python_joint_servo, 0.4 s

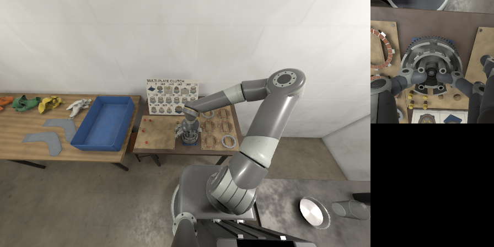R joints 37 60 66 129 -96 63 -25, 438 138 80, 0 0 -100, 0 100 0, 16, tips 0 -22 158, 30 100 173, 0 17 160, -30 104 173. Torso joints 844. Camera 10 158 874, 55 1 -84, 3 -100 0
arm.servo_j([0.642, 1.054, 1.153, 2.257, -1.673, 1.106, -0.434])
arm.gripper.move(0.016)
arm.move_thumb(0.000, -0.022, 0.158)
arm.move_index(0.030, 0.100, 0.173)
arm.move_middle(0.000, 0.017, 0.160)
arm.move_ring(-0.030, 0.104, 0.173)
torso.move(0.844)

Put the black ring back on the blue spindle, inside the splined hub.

arm.servo_j([0.637, 1.060, 1.142, 2.256, -1.683, 1.099, -0.425])
arm.gripper.move(0.001)
arm.move_thumb(0.000, -0.020, 0.156)
arm.move_middle(0.000, 0.013, 0.158)
